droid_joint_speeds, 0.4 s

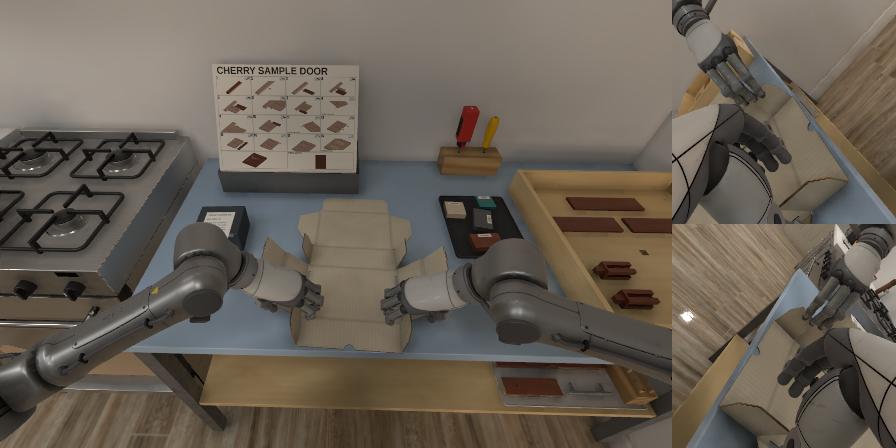R joints 32 57 -55 134 58 -54 -19, 469 -123 87, 20 2 -98, 1 100 2, 63, tips 12 12 134, 25 94 136, 6 88 135, -11 88 132. L joints 21 45 -38 133 59 -70 -29, 470 122 87, 21 -2 -98, 1 100 -2, 59, tips 13 -15 134, 25 -89 135, 6 -91 135, -11 -91 131. Torso joints 768. Base. Camera 136 6 669, 71 5 -70, 7 -100 0

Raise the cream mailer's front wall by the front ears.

[-0.23, -0.16, -0.08, 0.05, -0.74, -0.03, 0.04, 0.59, 0.000, 0.011, 0.000, 0.000, -0.019, 0.000, 0.000, -0.014, 0.000, 0.000, -0.014, 0.000, -0.17, -0.11, -0.18, 0.07, -0.65, 0.12, -0.08, 0.59, 0.000, -0.008, 0.000, 0.000, 0.017, 0.000, 0.000, 0.019, 0.000, 0.000, 0.020, 0.000, 0.000, 0.000, 0.000, 0.000]
